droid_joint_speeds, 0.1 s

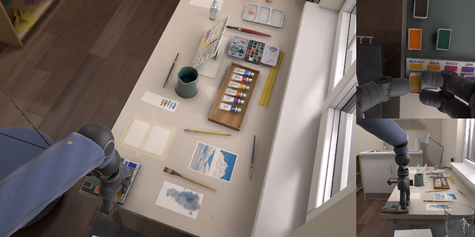R joints 113 46 -122 114 -69 7 82, 694 -285 783, 1 0 -100, 28 96 1, 12, tips 0 -18 159, 15 16 160, -15 16 160. Torso joints 540. Base. Camera 864 -618 1823, 0 52 -85, 100 6 4

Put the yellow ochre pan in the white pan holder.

[-0.02, 0.00, 0.00, -0.01, 0.01, -0.01, -0.01, 0.94, 0.000, 0.000, 0.000, 0.000, 0.000, 0.000, 0.000, 0.000, 0.000, 0.000, 0.000, 0.000, 0.00]
